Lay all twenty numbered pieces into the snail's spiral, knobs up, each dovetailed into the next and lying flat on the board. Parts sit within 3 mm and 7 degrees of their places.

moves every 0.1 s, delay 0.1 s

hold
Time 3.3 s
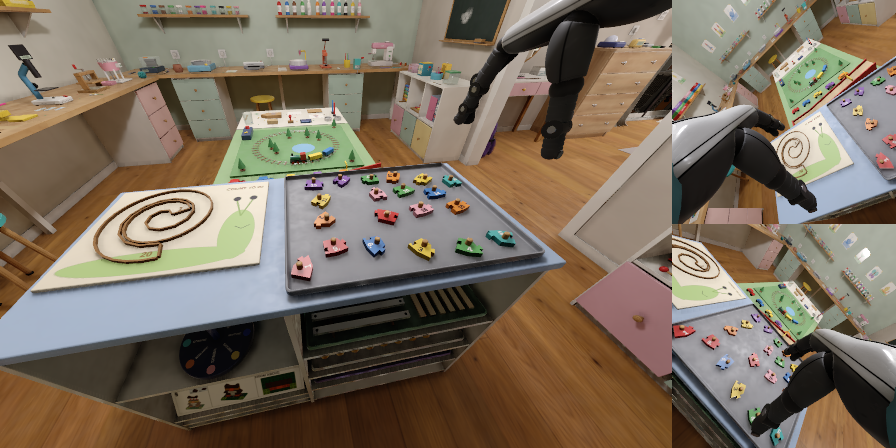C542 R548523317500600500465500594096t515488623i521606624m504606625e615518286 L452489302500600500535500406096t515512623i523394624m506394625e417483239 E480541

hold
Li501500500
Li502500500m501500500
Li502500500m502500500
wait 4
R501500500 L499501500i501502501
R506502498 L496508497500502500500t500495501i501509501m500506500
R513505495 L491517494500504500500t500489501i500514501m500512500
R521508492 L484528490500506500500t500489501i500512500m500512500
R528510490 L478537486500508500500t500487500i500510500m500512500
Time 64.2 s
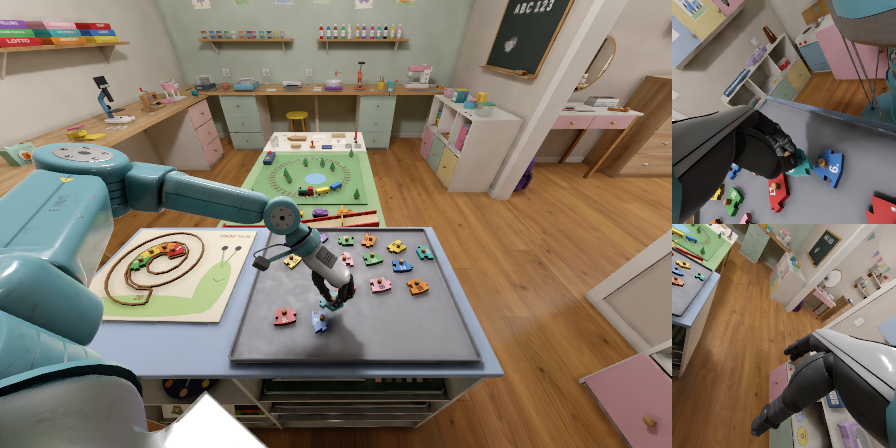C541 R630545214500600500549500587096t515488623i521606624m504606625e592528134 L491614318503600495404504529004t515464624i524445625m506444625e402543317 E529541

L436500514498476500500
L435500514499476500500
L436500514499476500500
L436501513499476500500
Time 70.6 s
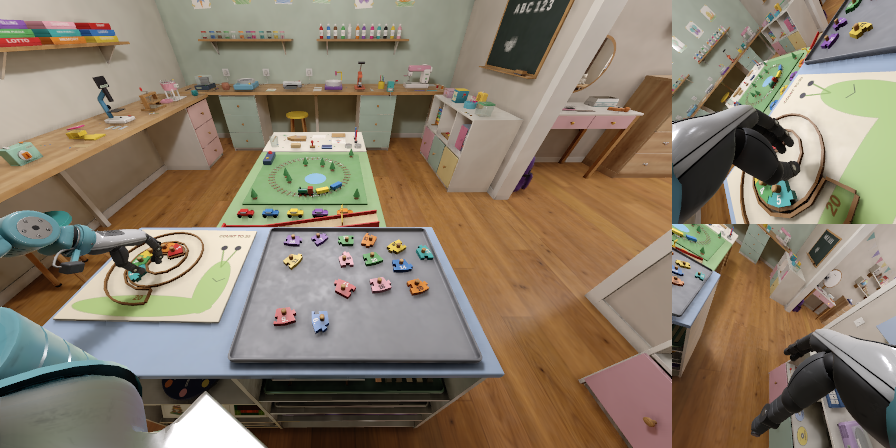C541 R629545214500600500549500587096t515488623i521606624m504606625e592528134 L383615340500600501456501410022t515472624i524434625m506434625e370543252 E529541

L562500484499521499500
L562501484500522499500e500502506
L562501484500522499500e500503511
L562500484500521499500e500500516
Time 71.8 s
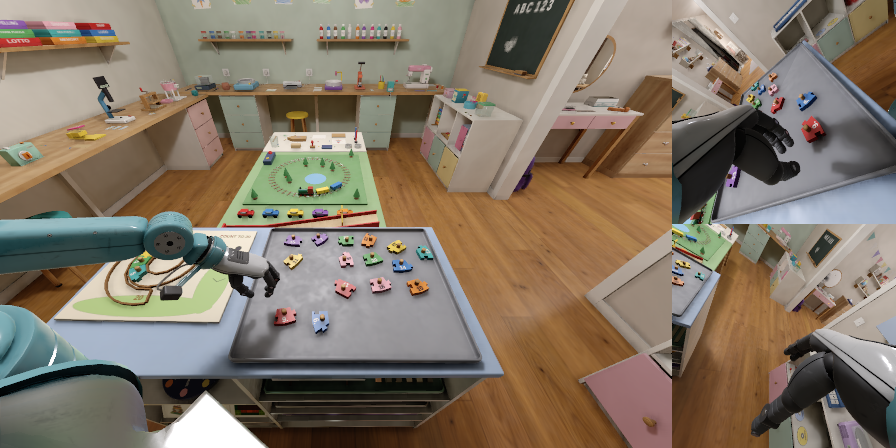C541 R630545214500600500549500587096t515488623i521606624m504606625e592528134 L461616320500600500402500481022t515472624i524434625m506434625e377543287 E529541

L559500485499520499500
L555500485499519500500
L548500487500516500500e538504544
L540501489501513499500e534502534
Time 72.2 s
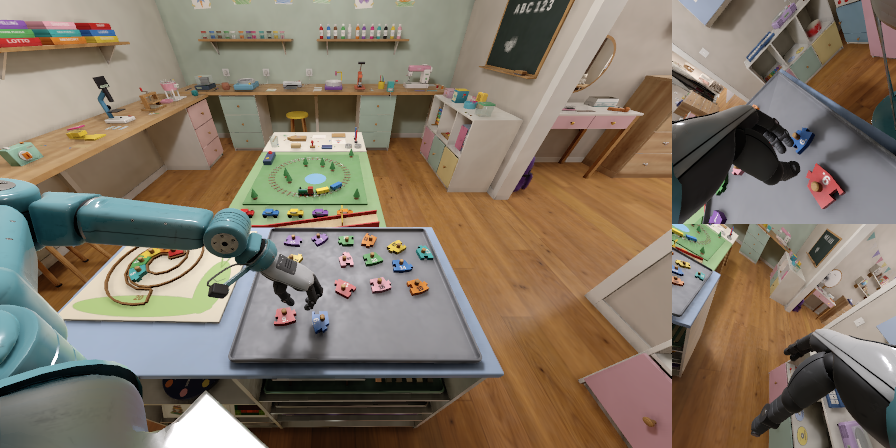C541 R630545214500600500549500587096t515488623i521606624m504606625e592528134 L483616314500600500400500508022t515472624i524434625m506434625e392546308 E529541

L527505494500509499500
L515509496500505500500
L506507498500502500500
hold
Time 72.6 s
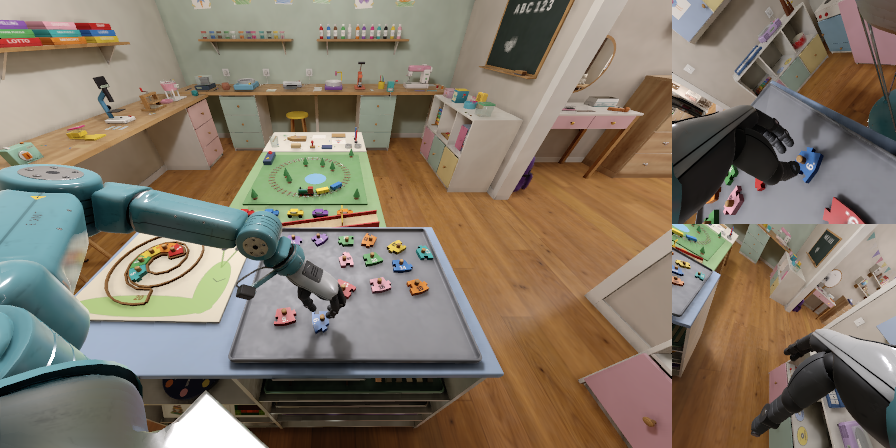C541 R630545214500600500549500587096t515488623i521606624m504606625e592528134 L491618312500600500401500517022t515472624i524434625m506434625e400547315 E529541

hold
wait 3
L499500501
hold
hold
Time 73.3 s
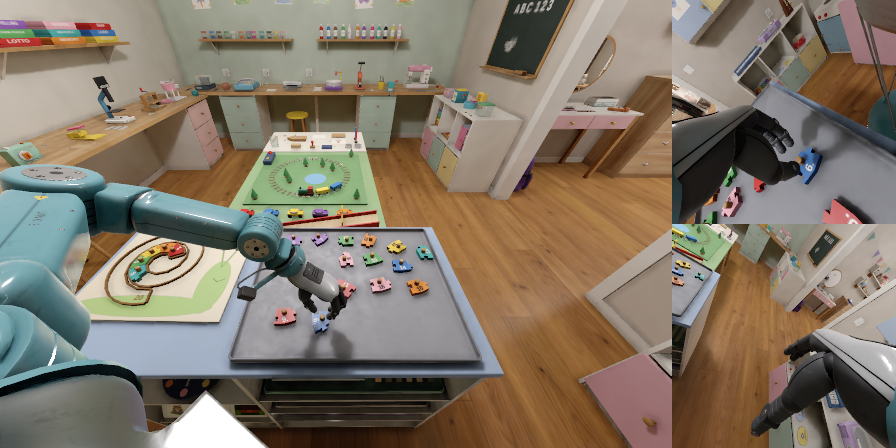C541 R630545214500600500549500587096t515488623i521606624m504606625e592528134 L491618313500600500401500517022t515472624i524434625m506434625e400547315 E529541

hold
L500508499t501496500i500505500m500505500
L499516498
L499517499i500505500m500505500
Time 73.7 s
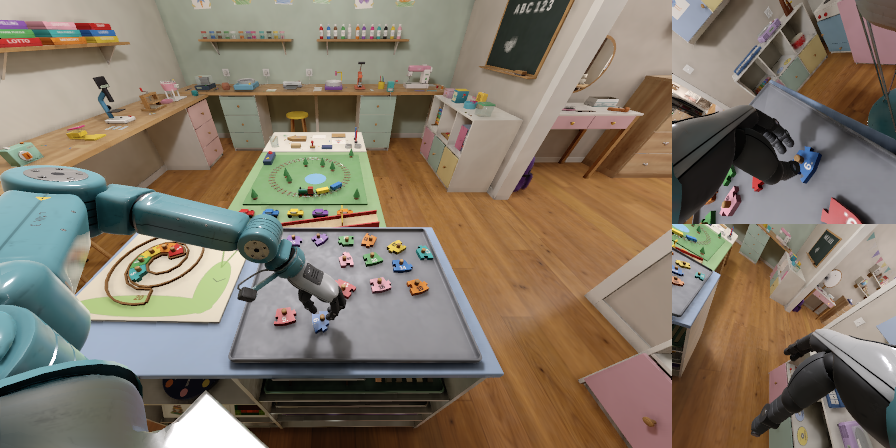C541 R630545214500600500549500587096t515488623i521606624m504606625e592528134 L491621312500600500401500517016t515469624i524438625m506437625e401549315 E529541

L500513500t500497500i500505500m500505500
L500507500i500505500m500505500
Lt500497501i500505500m500505500
Lt500497501i500505500m500505500
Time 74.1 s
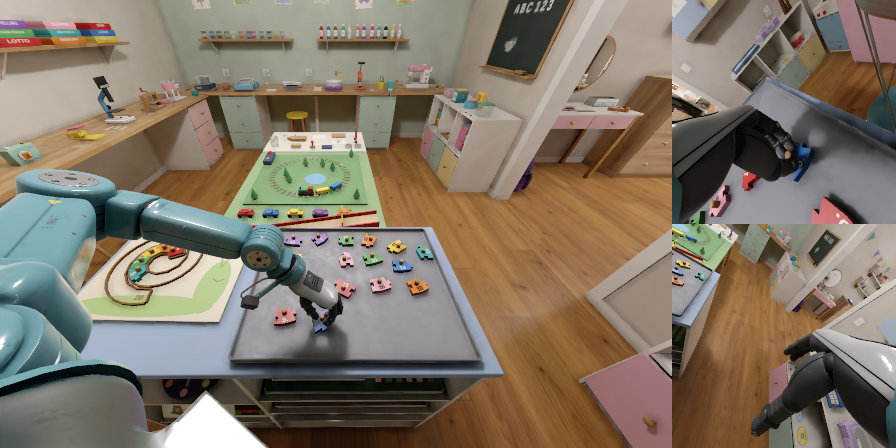C541 R630545214500600500549500587096t515488623i521606624m504606625e592528134 L491625312500600500401500517008t515466624i524443625m506443625e401550316 E529541

L500500500t500496500i500505500m500505500
Lt500498499i499502499m500501499
Lt500494498i499502499m500502498
Lt501492498m500502498
L500495500t501492498i499503499m500503499
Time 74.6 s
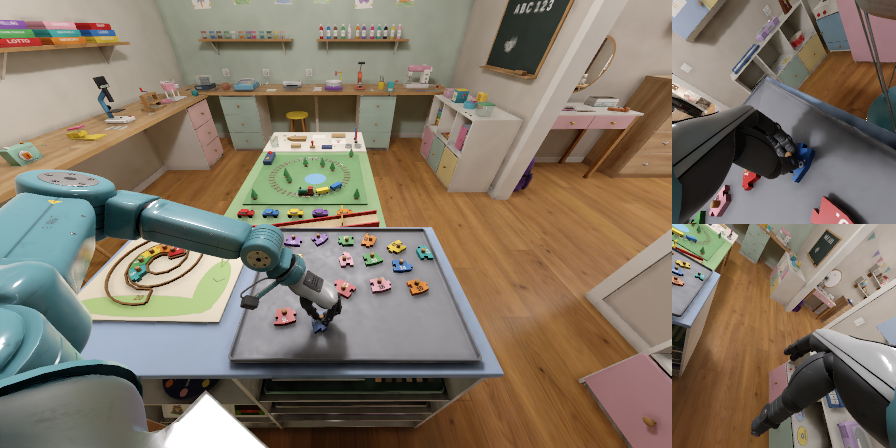C541 R630545214500600500549500587096t515488623i521606624m504606625e592528134 L491625312500600500401500517005t515465624i524446625m507445625e401550316 E529541

L500486500
L492478502500498499500t500494498
L479475505500495499500m499504498
L463479508500491498500
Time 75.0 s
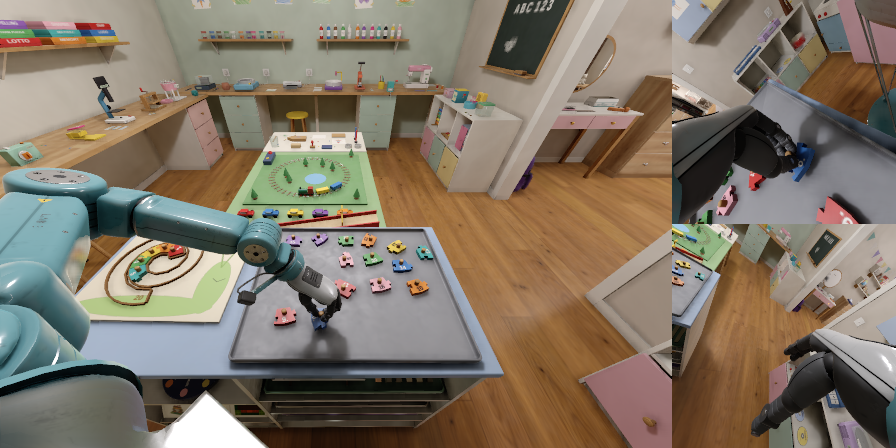C541 R630545214500600500549500587096t515488623i521606624m504606625e592528134 L488619313501600500401501515004t515464624i524445626m507445626e395547311 E529541

L449488512500487498500
L439496514500484498500
L436500514500483498500e461493437
L435501514501483498500e470495436
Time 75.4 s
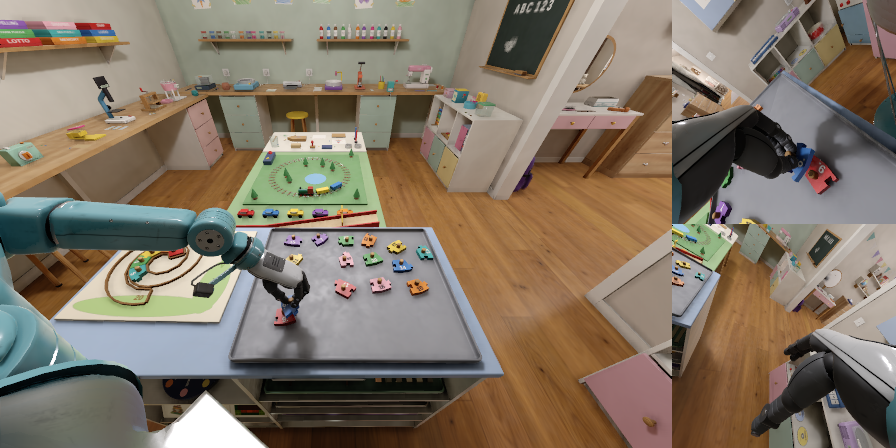C541 R630545214500600500549500587096t515488623i521606624m504606625e592528134 L470614317503600501400503499004t515464624i524445626m506445625e381544295 E529541

L436500515501483498500e478498439
L435500515501483499500e485500444
L435500515501483499500
L435501514501484499500
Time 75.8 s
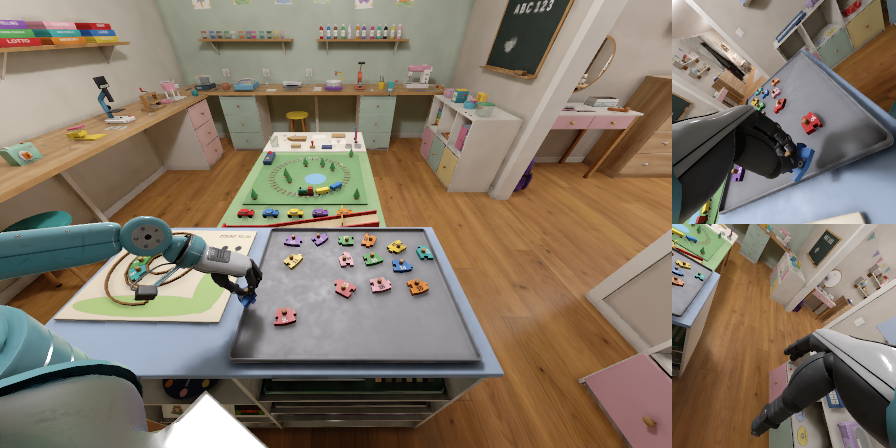C541 R630545214500600500549500587096t515488623i521606624m504606625e592528134 L440614324506600503404507471004t515464624i524445626m506445625e370543264 E529541

L436501515501484499500
L436500514501483499500
L436500514501483499500e501511477
L436500514502483499500
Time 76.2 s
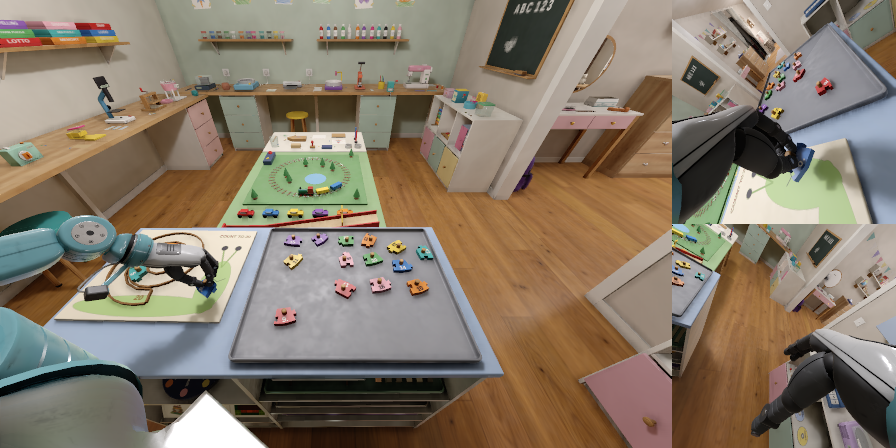C541 R630545214500600500549500587096t515488623i521606624m504606625e592528134 L417614329508600506413510452004t515464624i524445626m506445625e370545254 E529541

L436501515502483499500
L437501515502483499500
L439500514501484499500
L445501512502486500500
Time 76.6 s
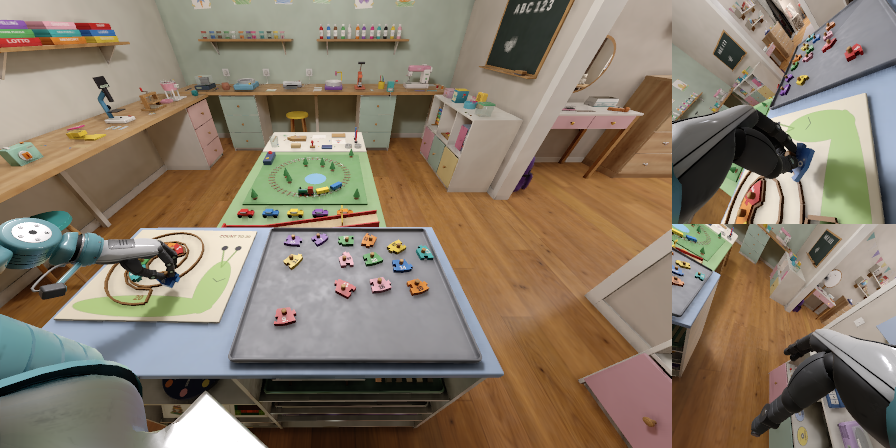C541 R630545214500600500549500587096t515488623i521606624m504606625e592528134 L390614335508599511427513433004t515464624i524445626m506445625e370549248 E529541

L454504510502488500500
L466508507502491500500
L480511505502494500500
L491511502
